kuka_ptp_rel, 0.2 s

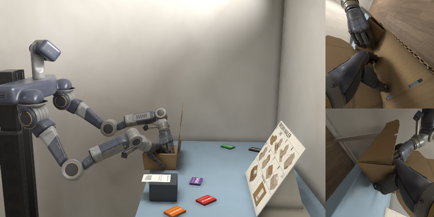R joints 18 44 -37 74 51 -63 -84, 647 -69 879, 66 -2 -75, 3 100 0, 24, tips 17 27 125, 22 67 126, 5 64 124, -12 62 122, -28 64 109. L joints -4 62 8 38 32 -87 -99, 665 80 865, 30 -4 -95, 7 100 -2, 93, tips 11 7 124, 19 -103 124, 4 -98 125, -12 -100 122, -28 -100 105. Torso joints 529. Base. Camera 728 -1708 1486, -5 98 -20, 100 5 -1

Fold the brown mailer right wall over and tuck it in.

R: PTP_REL {A1 -0.05, A2 -0.06, A3 -0.03, A4 0.03, A5 -0.07, A6 0.06, A7 0.07}
R: GRIP(30.9)
R: SET_thumb({thumb_x -1.4, thumb_y -4.4, thumb_z -0.2})
R: SET_index({index_x -0.9, index_y 3.9, index_z -1.0})
R: SET_middle({middle_x 0.0, middle_y 4.7, middle_z 0.0})
R: SET_ring({ring_x 0.0, ring_y 5.0, ring_z 0.0})
R: SET_little({little_x 0.0, little_y 5.7, little_z 0.0})
L: GRIP(77.5)
